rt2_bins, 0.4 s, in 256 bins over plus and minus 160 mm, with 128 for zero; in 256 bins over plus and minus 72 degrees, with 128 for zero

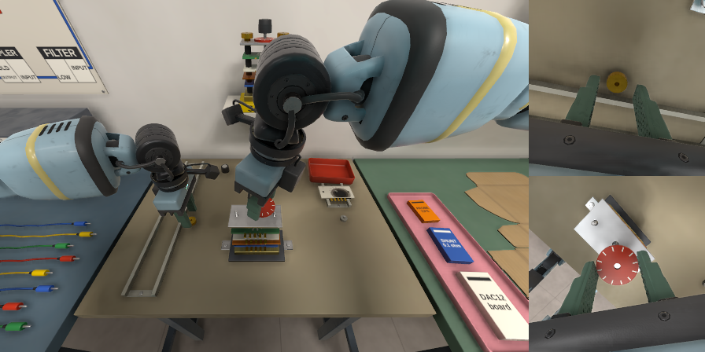R 435 4 177, 9 14 -99, 87 -50 0, 46. L 507 194 36, 0 0 -100, -100 0 0, 39. Base. Head 0 43. Camera 217 0 443, 73 0 -68, 0 -100 0

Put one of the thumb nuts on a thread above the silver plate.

0 134 138 123 128 128 128 172 128 128 117 128 128 128 254 128 128 128 128 128
